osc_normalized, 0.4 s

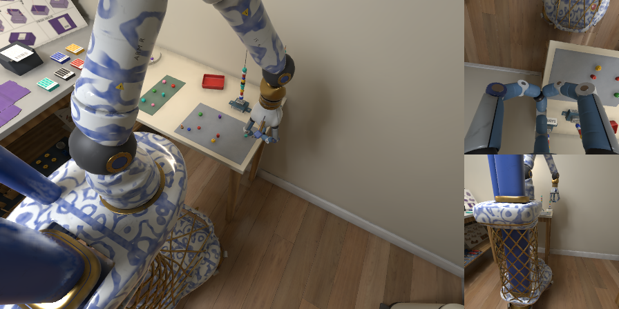R 397 -215 912, 0 -1 -100, 38 92 -1, 6, tips 0 -11 132, 9 5 132, -9 5 131. Base. Camera -49 -311 1479, 50 21 -84, 47 -88 6

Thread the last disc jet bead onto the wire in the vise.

[0.000, 0.000, 0.000, 0.000, 0.000, 0.000, 1.00, 0.000, 0.000, 0.000, 0.000, 0.000, 0.000, 0.000, 0.000, 0.000, 0.043, 0.435, -0.001]
